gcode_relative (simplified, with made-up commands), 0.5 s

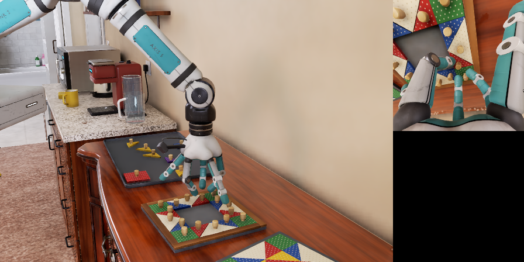R 667 84 50, 0 -1 -100, 52 86 -1, 32, tips 0 -24 147, 109 -35 133, 14 20 147, -14 19 146, -111 -36 131. Camera 875 -911 499, -21 94 -28, 98 21 -1

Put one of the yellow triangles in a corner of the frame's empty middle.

G91 G1 X-39.2 Y77.6 Z19.8 A-0.1 B-0.2 C-28.2 S31.1
M100 (index) 2.1 -0.8 -1.7
M100 (middle) -1.3 -1.4 0.0
M100 (little) -0.5 -0.4 -1.0
